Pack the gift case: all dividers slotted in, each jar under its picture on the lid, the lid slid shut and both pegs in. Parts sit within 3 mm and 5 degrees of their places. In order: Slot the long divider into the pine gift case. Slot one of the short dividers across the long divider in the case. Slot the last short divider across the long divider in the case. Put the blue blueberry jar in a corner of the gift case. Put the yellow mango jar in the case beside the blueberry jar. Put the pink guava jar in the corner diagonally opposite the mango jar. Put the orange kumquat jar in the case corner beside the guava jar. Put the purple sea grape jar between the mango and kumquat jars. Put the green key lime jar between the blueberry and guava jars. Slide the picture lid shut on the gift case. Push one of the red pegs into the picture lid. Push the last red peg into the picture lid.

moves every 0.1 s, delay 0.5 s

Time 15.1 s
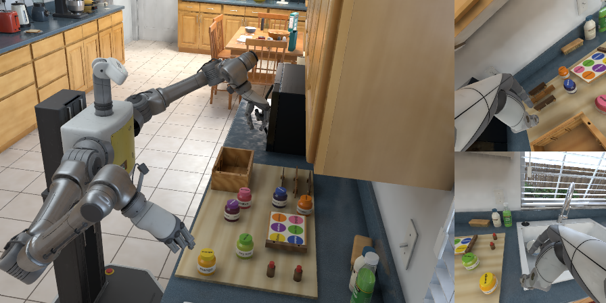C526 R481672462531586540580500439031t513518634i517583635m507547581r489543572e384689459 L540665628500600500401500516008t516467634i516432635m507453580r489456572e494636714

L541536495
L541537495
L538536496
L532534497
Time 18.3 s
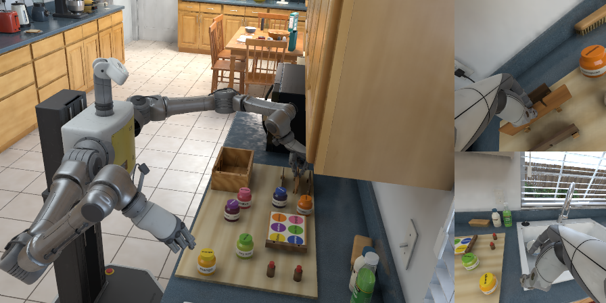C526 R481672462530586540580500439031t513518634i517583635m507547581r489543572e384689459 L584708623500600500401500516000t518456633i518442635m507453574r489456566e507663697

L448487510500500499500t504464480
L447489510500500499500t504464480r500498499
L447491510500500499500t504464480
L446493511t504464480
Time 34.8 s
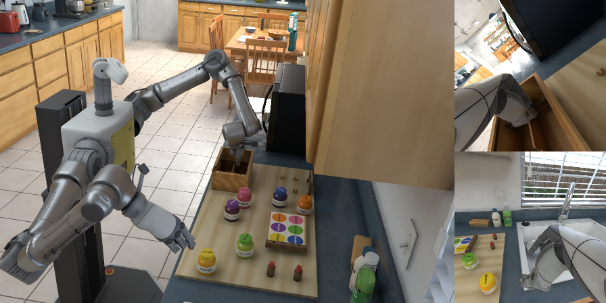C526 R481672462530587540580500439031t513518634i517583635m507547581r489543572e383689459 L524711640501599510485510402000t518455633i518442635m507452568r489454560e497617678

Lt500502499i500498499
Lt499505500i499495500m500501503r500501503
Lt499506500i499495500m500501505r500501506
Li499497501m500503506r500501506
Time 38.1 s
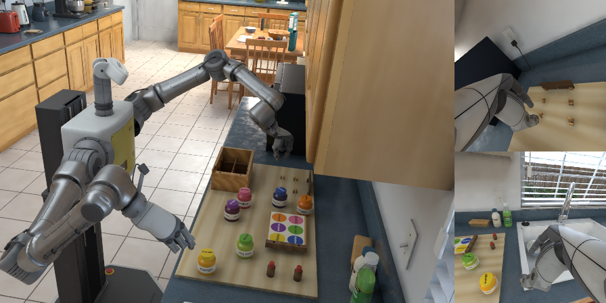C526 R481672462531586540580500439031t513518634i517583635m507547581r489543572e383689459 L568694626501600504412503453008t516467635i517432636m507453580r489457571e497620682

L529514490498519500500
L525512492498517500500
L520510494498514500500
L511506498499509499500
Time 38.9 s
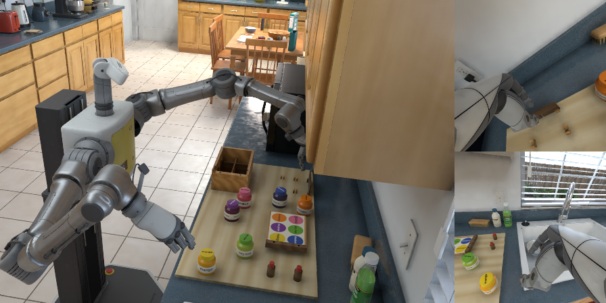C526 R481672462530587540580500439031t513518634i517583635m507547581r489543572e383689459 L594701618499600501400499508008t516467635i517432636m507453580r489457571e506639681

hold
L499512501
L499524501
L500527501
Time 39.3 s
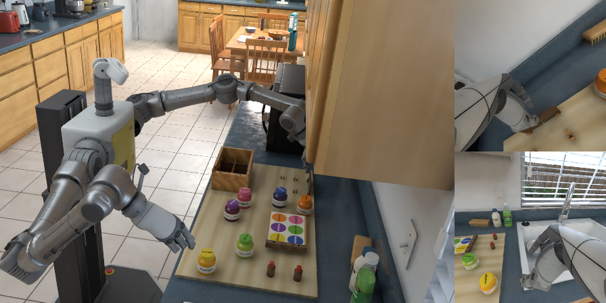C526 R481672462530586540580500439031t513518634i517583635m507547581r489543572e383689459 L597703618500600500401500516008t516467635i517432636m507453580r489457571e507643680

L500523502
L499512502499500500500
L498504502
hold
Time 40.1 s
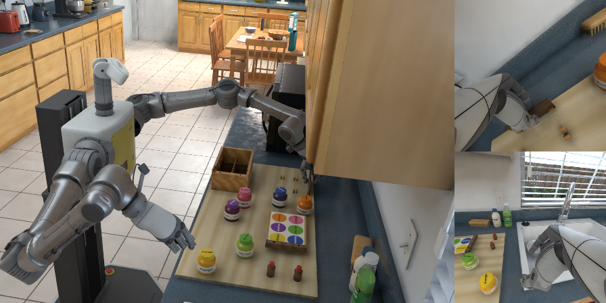C526 R481672462530586540580500439031t513518634i517583635m507547581r489543572e383689459 L597714617500600500401500516008t516467635i517432636m507453580r489457571e508648680

Lt501495500i501506500
Lt501495500i501507500
L499497501t501495500
L499489501t502486495i503516494m500500498r500500499
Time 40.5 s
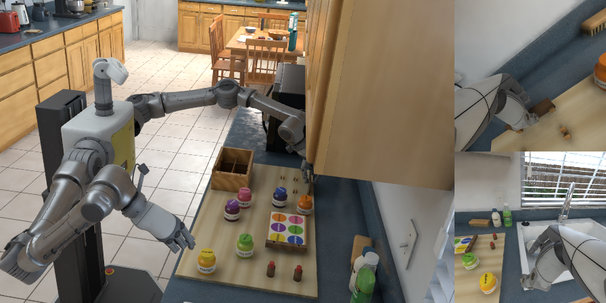C526 R481672462530586540580500439031t513518634i517583635m507547581r489543572e383689459 L597714618500600500401500516002t516463635i517436636m507453580r489457571e508648681

L499480501t503471486i505529485m500500496r500500497
L499470502t506460477i508538476r500500497
L497464502500499500500t506459477i507536477m500500496r500500497
L491464502501496500500t505462479m500500497r500500497
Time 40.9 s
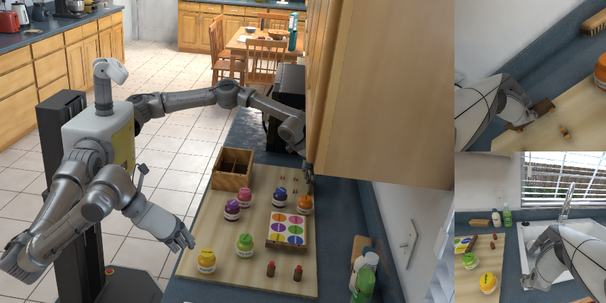C526 R481672462530586540580500439031t513518634i517583635m507547581r489543572e383689459 L597714617500600500401500516000t517459635i518441637m507453581r489457571e508648681

L484470502501492500500t505463479m500500497r500500497
L477479503501487500500t505463479m500500497r500500497
L471487505501483500500t505463479m500500497r500499497e490471497
L468492505502481500500t505463479m500500497r500499497
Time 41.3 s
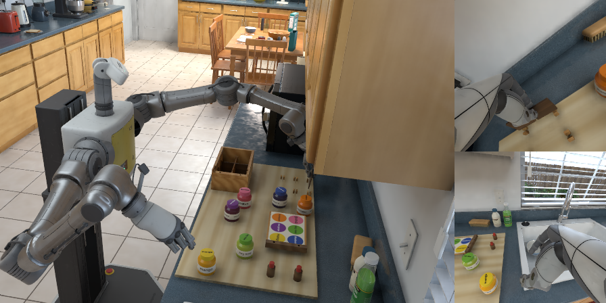C526 R481672462530586540580500439031t513518634i517583635m507547581r489543572e383689459 L597705618500600499401500516000t517457634i518444636m507453577r489457568e508645681

L467493505502480500500t505463479m500500497
L467493505502480500500t505463479m500499497r500499498
L468493505502481500500t505462480
L468493505502481500500t505462480m500499499r500498499
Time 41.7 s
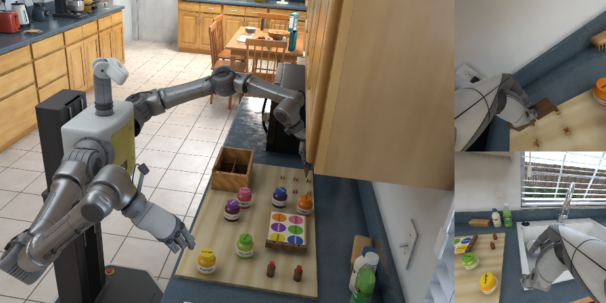C526 R481672462530586540580500439031t513518634i517583635m507547581r489543572e383689459 L590694618500600500400500501000t517457634i518444636m507453572r489456564e505635682

L467494505502480501500t505462480m500499499
L467494505502480501500t505462479
L467494504502481501500t505462479
L467495504502481500500t505462479
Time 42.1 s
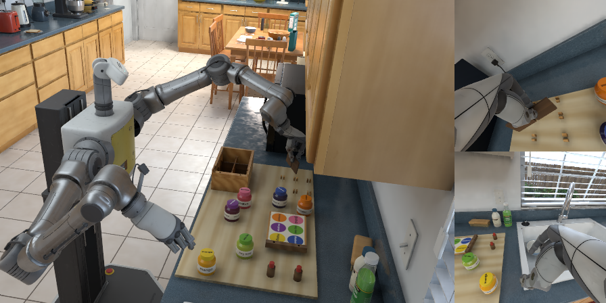C526 R481672462530586540580500439031t513518634i517583635m507547581r489543572e383689459 L577691619501600503404502473000t517457634i518444636m507453569r489455561e500623681

L467497505502480500500t505462479
L467497505502480501500t505462479
L467498505502481501500t505462479
L467499504502481501500t505462479
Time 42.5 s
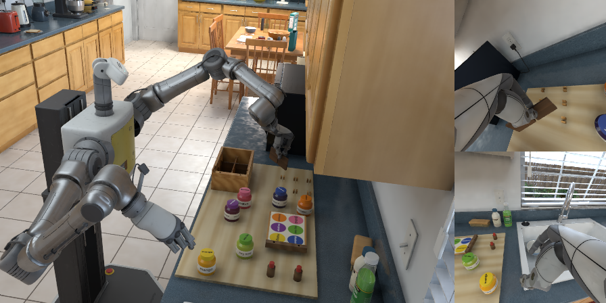C526 R481672462530586540580500439031t513518634i517583635m507547581r489543572e384689459 L563689621500600504415503447000t517457634i518444636m507451567r489453560e496616677

L466500504502481501500t505462479e497495486
L466500505502480501500t505462479
L467500505502480500500t505462479
L467502505502481501500t505462479e498497489
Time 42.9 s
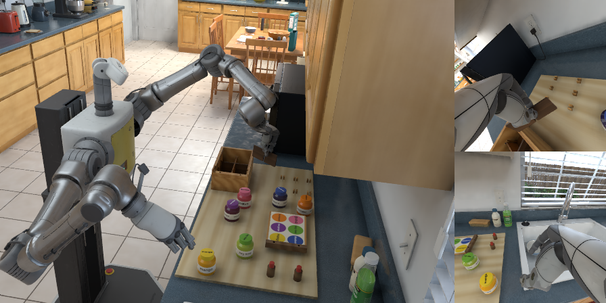C526 R481672462530586540580500439031t513518634i517583635m507547581r489543572e384689459 L550687622499600506433504426000t517457634i518444636m507451567r489453560e494612674

L468502505502481501500t505462479e494492486
L473501504501484501500t505462479e494493488
L478501503501487501500t505462479
L487501502t505462479
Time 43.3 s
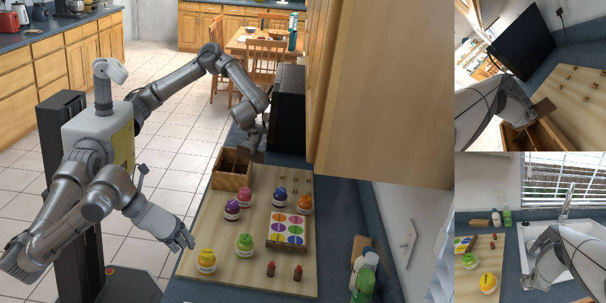C526 R481672462530586540580500439031t513518634i517583635m507547581r489543572e384689459 L536687623498600508457507410000t517457634i518444636m507451567r489453560e492609670

Lt505462479
Lt505462479
Lt505462479
L499500501500499500500t505462479
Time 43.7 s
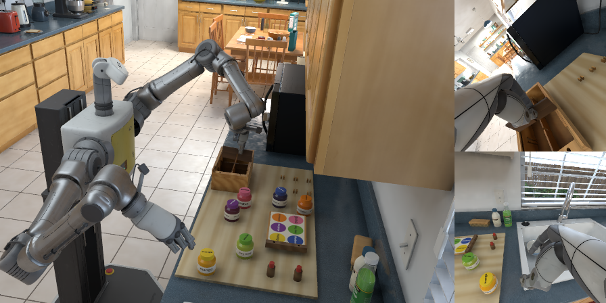C526 R481672462530586540580500439031t513518634i517583635m507547581r489543572e383689459 L524688624496599509480508402000t517457634i518444636m507451567r489453560e490606667

L499501501503497502500t505462479
L499503501506496504500t505462479
L499506500505497503500t505462479
L499507500t505462479
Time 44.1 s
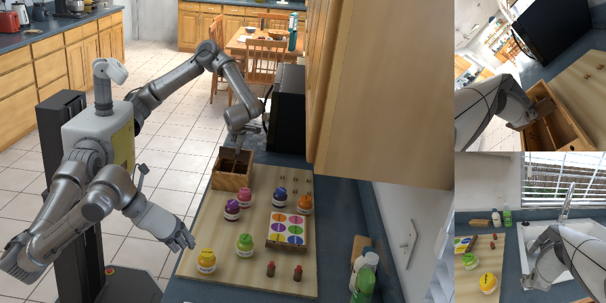C526 R481672462530587540580500439031t513518634i517583635m507547581r489543572e384689459 L522688625495599510484509402000t517457634i518444636m507451567r489453560e489606666

L500506502t505462479
L501505503t505462479
L501505502t505462479
L501505501t505462479
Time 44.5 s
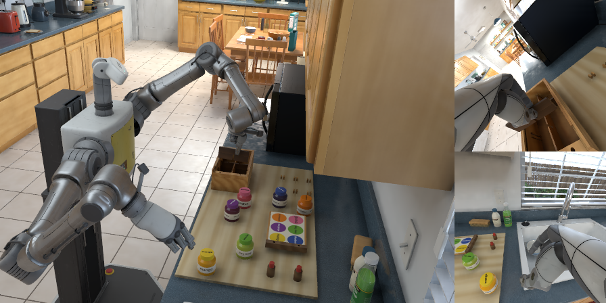C526 R481672462530586540580500439031t513518634i517583635m507547581r489543572e383689459 L522689625490598515487514402000t517457634i518444636m507451567r489453560e491607663

L499506500500500498500t505462479
L497507501499500496500t505462479
L496510502499500495500t505462479
L496512502499500496500t505462479
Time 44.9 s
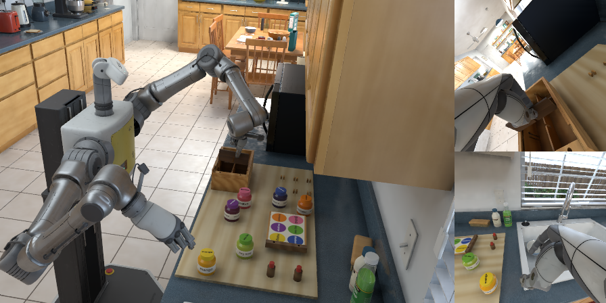C526 R481672463531586540580500439031t513518634i517583635m507547581r489543572e384689459 L522692625490598516488514402000t517457634i518444636m507451567r489453560e492609662

L498514502t505462479
L499515502500500499500t505462479
L499515501t505462479
L499513501t505462479
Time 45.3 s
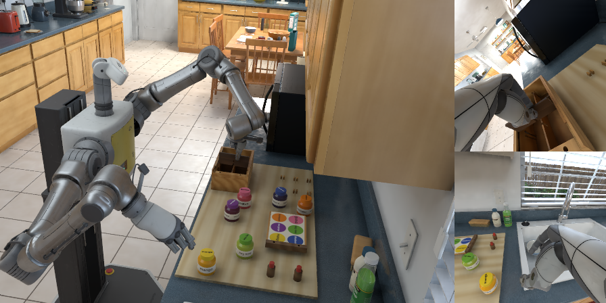C526 R481672462530586540580500439031t513518634i517583635m507547581r489543572e384689459 L522695624494599515488514402000t517457634i518444636m507451567r489453560e493610661

L499508501t505462479
Lt505462480
Lt505462480
Lt505462479
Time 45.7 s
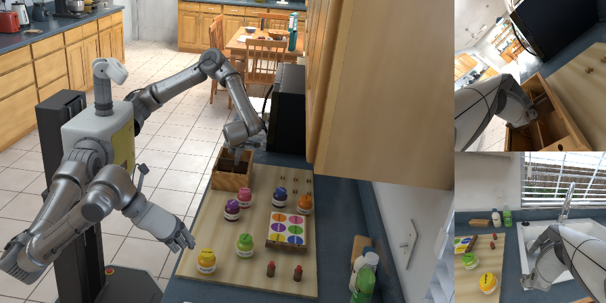C526 R481672462530586540580500439031t513518634i517583635m507547581r489543572e384689459 L522702625497599515489515402000t517457634i518444636m507451567r489453560e494612661

L499500502t505462479
L499508502t505462479e502504495
L499516501t505462480e504508493
L499519501t505462480
L499517501t504470486i506529484
L499511501t501490496i502510496
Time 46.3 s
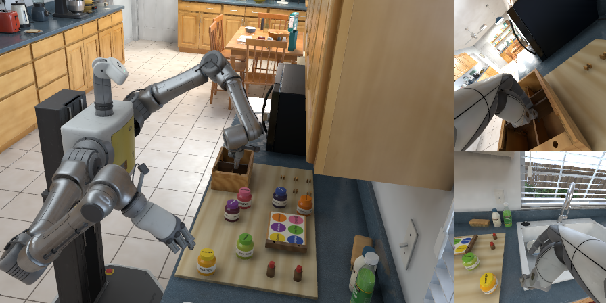C526 R481672462530586540580500439031t513518634i517583635m507547581r489543572e384689459 L522705625497599515489515402000t517457634i518444636m507451567r489453560e495615660

Lt500501500i500499500
hold
Lt500501500
Li500500499
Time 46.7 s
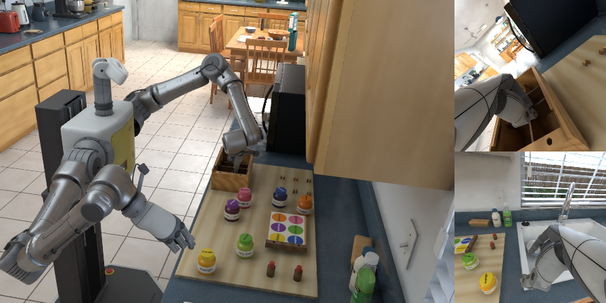C526 R481672462530586540580500439031t513518634i517583635m507547581r489543572e383689459 L521710625497599515489515402000t517457634i518444636m507451567r489453560e497617658

Lt500502499i500498499
Lt499506500i499493499m500501503r500501503
Lt499507500i499492500m500501505r500501506
Lt499503501i499495501m500501508r500501506
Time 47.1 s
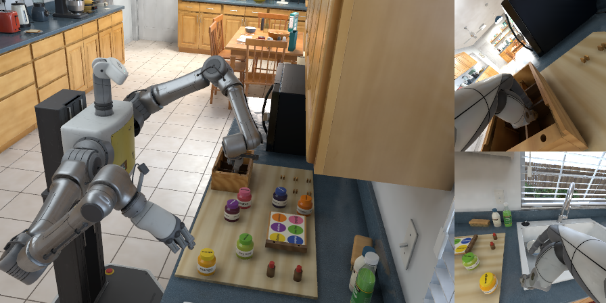C526 R481672462531586540580500439031t513518634i517583635m507547581r489543572e383689459 L521713625497599515489515402000t517459634i518442636m507451567r489453560e498619658

Lm500501506r500501505
Lt500498500i500501500m500499504r500502504
Lm500500502r500502504
Lm500500502
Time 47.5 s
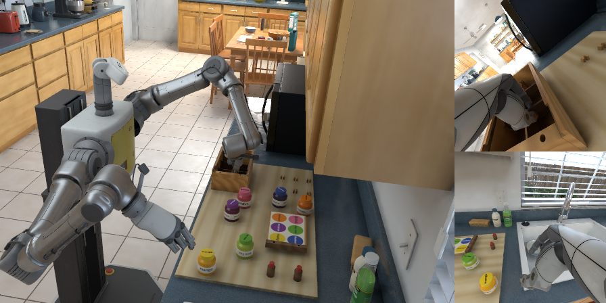C526 R481672462530586540580500439031t513518634i517583635m507547581r489543572e384689459 L521713625497599515489515402000t517462634i518439635m507452568r489454561e498619658

Lm500500502
L499496502m500500502
L499483502m500500502
L499468501t499502500i499498500
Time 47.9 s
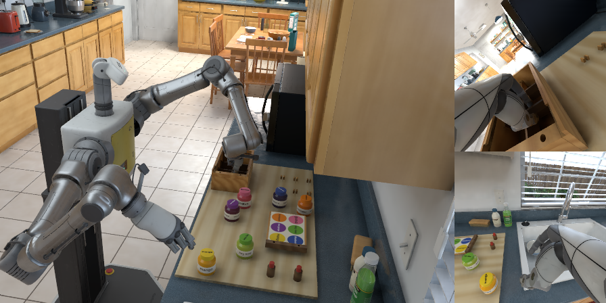C526 R481672462530586540580500439031t513518634i517583635m507547581r489543572e383689459 L521713625497599515489515402005t516465634i517434636m507453576r489456569e498619658

L501458499499501499500t499506500i499494500
L504457496499502498500t498509500i499491500
L510471491496506495500t499510500i500489500e489484500
L516488485493511491500t498511500i500489500
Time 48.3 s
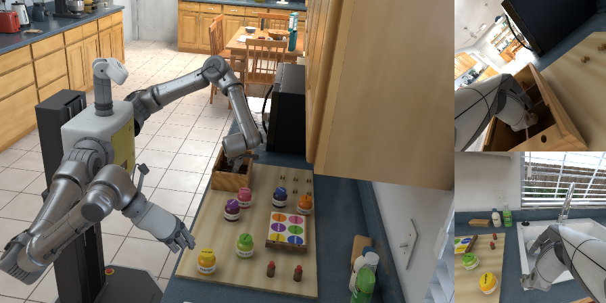C526 R481672462530586540580500439031t513518634i517583635m507547581r489543572e383689459 L521712625497599515489515402004t516464634i517435635m507453579r489457571e497618658

L519498482491514489500t499509500i500491500
L521500480491514488500t499506500
L522500480491514488500
L521501480490514488500
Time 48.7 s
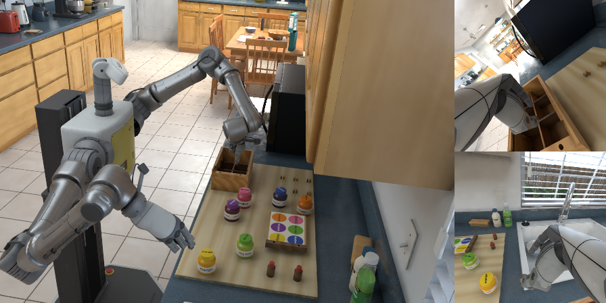C526 R481672462531586540580500439031t513518634i517583635m507547581r489543572e383689459 L523695623499599513487513402015t515471634i516428635m507453580r489457571e493611661

L521501480490514488500
L522501480490513488500
L522501480490513488500
L522502480490514488500
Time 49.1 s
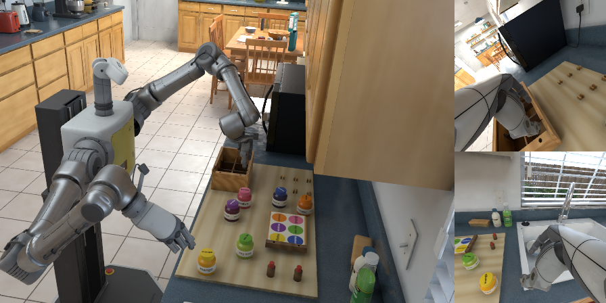C526 R481672462530586540580500439031t513518634i517583635m507547581r489543572e384689459 L533694615516599501470506405030t513481634i516417635m507453580r489457571e490607661

L522502481490514488500e503504500
L521502482491513488500
L517501485492511490500
L512502489494508493500
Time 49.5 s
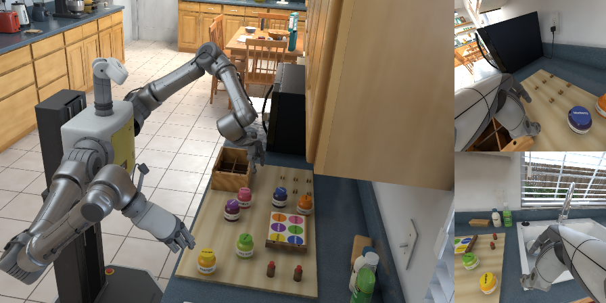C526 R481672462531586540580500439031t513518634i517583635m507547581r489543572e384689459 L543695605531594483452500412031t513482634i516417635m507453580r489457571e491607662

L506501495
hold
L499499501499500499500
hold
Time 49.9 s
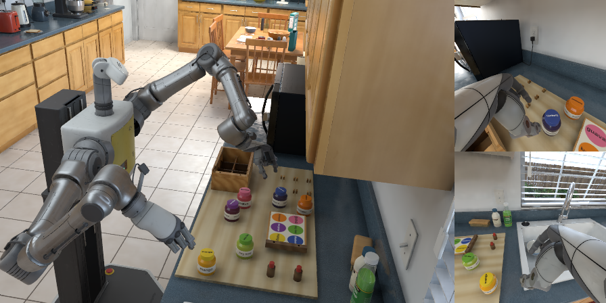C526 R481672462530586540580500439031t513518634i517583635m507547581r489543572e383689459 L553695596541584466436500423031t513482634i516417635m507453580r489457571e491608663

hold
L504509497
L509519493
L511522491
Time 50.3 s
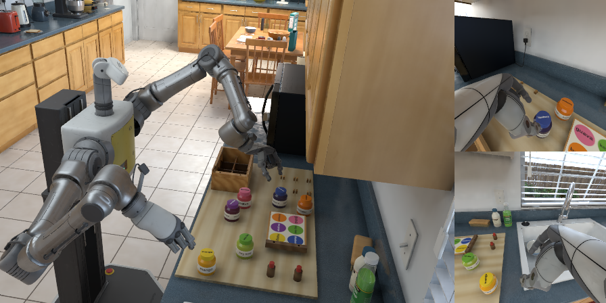C526 R481672462530586540580500439031t513518634i517583635m507547581r489543572e383689459 L556695594543581460432500427031t513482634i516417635m507453580r489457571e492610663

L510519491
L508516493
L505513495
L502507497
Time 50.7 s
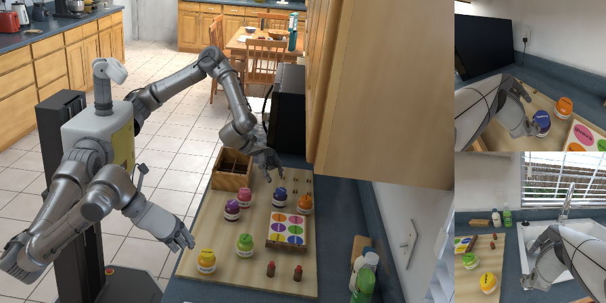C526 R481672463531586540580500439031t513518634i517583635m507547581r489543572e383689459 L557698593543581460432500427031t513482634i516417635m507453580r489457571e493611662

hold
hold
Lt501496500i500502500
Lt501493500i500505500
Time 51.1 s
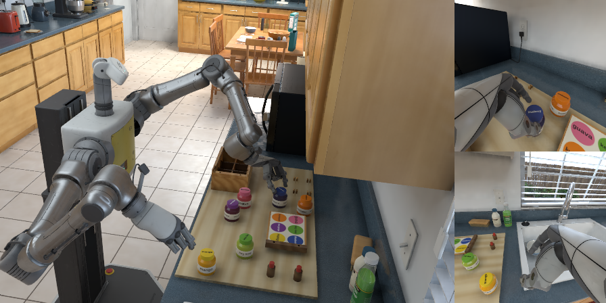C526 R481672462530586540580500439031t513518634i517583635m507547581r489543572e383689459 L562706589543581460432500427031t513482634i516417635m507453580r489457571e497618657

L500499502i500505500
Lt501496500i500505500
Lt500501500i500505500
Li500505500
Lt500495499i500504499
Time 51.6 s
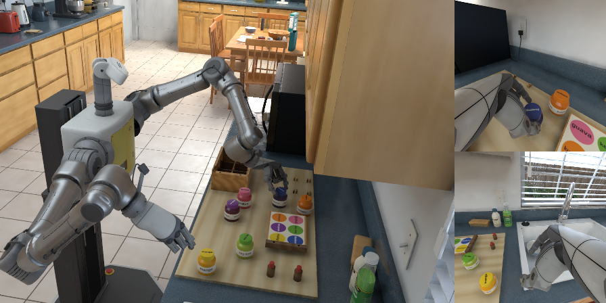C526 R481672462530586540580500439031t513518634i517583635m507547581r489543572e383689459 L562708588543581460432500427028t514480634i516418635m507453580r489457571e498620656

Lt501486497i501510497m500500497r500499498
Lt502479495i502517495r500500497
Lt502479495i503518495m500500496r500500497
L499496501t502479495m500500497r500500497
L499485501t501480495i502518495m500500497r500500497
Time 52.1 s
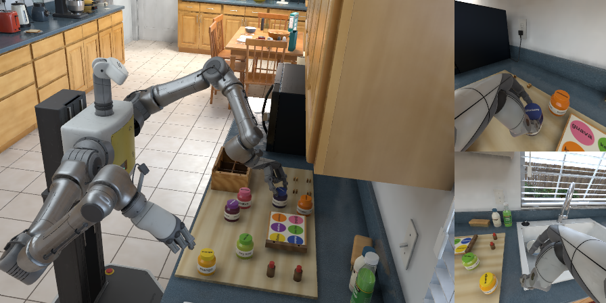C526 R481672462530586540580500439031t513518634i517583635m507547581r489543572e383689459 L563708588543581460432500427023t514478634i516424636m507453580r489457571e498620656

L497471503500501500500t502480495i502519495m500500497r500500497
L490461509t502480495m500500497r500499497e488477514
L482457515500502500500t501480495m500500497r500499497e484472521
L474460521500503500500t502480495m500500497r500499497e483472527
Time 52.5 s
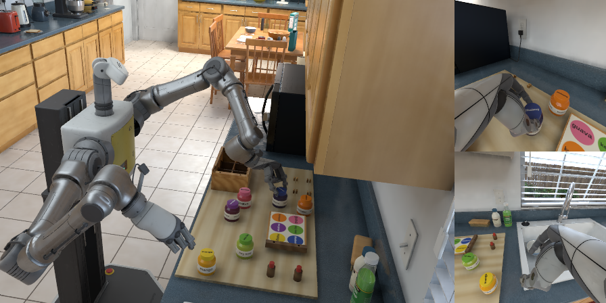C526 R481672462530586540580500439031t513518634i517583635m507547581r489543572e383689459 L563708588543581460432500427020t514475634i517425635m507453576r489457568e498620656

L470466525500503500500t502480495m500500497r500499497e482474531
L467473528500503500500t502480495m500499497e482477532
L464480530500503500500t502480495r500499499e482481534
L462487531500504500500t502480495r500499499e482484533
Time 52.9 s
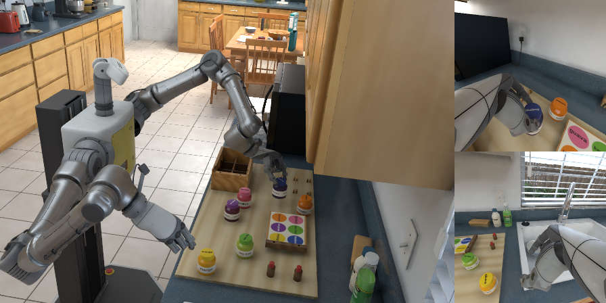C526 R481672462530586540580500439031t513518634i517583635m507547581r489543572e383689459 L560696590543581460431500427020t514475634i517425635m507453572r489456564e495614660

L461494532500504501500t502480495e483488532
L461498532500503501500t502480495
L464501530501503501500t502480495
L473501522t502480495
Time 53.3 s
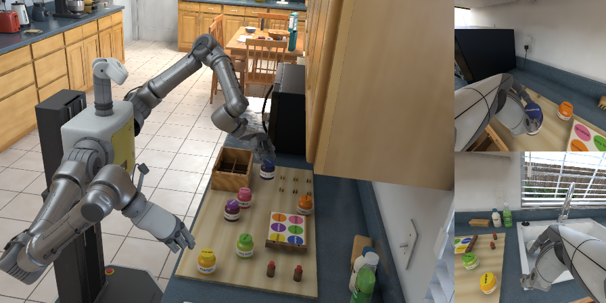C526 R481672462530586540580500439031t513518634i517583635m507547581r489543572e383689459 L547683600541581457428500431020t514475634i517425635m507452568r489455561e486602673

L482501515t502480495
L491501507500501500500t502480495
L497500503t502480495
L499499502500500501500t502480495
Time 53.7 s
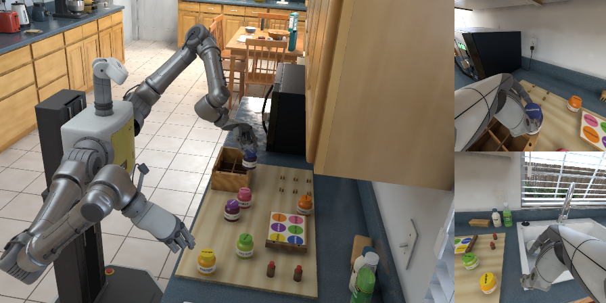C526 R481672462530586540580500439031t513518634i517583635m507547581r489543572e384689459 L531681612539580455425500434020t514475634i517425635m507452568r489454560e478596687

Lt502480495
L499499501t502480495
L499502501t502480495
L498515501t502480495e508503489
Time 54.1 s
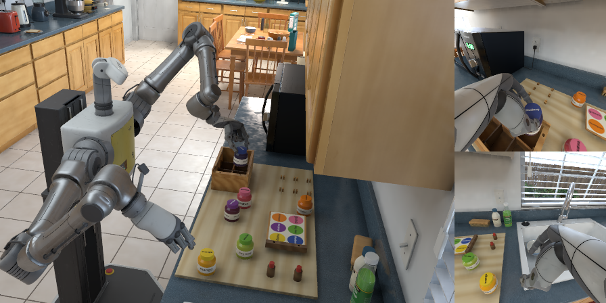C526 R481672462530586540580500439031t513518634i517583635m507547581r489543572e384689459 L524681617538581455423500436020t514475634i517425635m507452568r489454560e475595693

L498529502t502480495e514508482
L499538502t502480495
L499540502t502480495
L499533502t502480495
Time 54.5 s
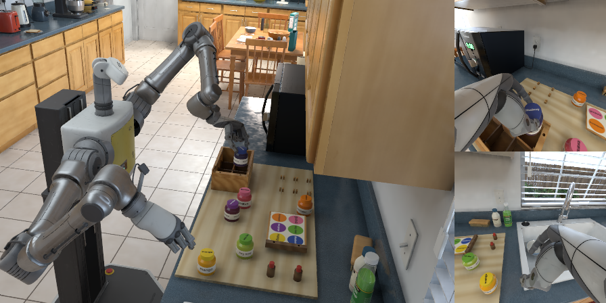C526 R481672462530586540580500439031t513518634i517583635m507547581r489543572e384689459 L524681617537581455423500436020t514475634i517425635m507452568r489454560e475595694

L499524502t502480495
L498518502500499499500t502480495
L498514501t501485497i501514497
L499508501t500495499i500505499
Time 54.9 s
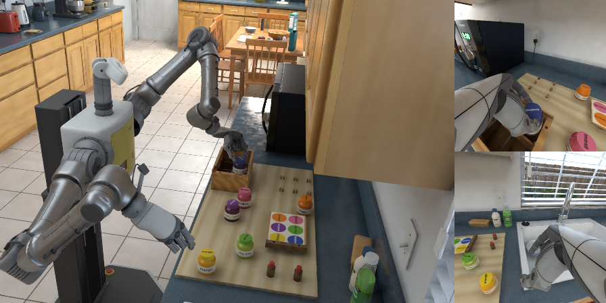C526 R481672462530586540580500439031t513518634i517583635m507547581r489543572e384689459 L524695617537581455423500436020t514475634i517425635m507452568r489454560e480598688

L499502501t500501500i501500500
Li501500500
Lt500501500i500499500
hold
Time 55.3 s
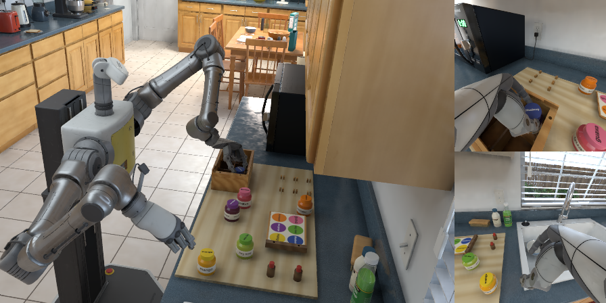C526 R481672463531587540580500439031t513518634i517583635m507547581r489543572e384689459 L524705617538581455424500435020t514475634i517425635m507452568r489454560e487605683

Lt500501500i500499500
hold
hold
L495485507e489489509
L491470510500501500500t500501500i500499500e479479519
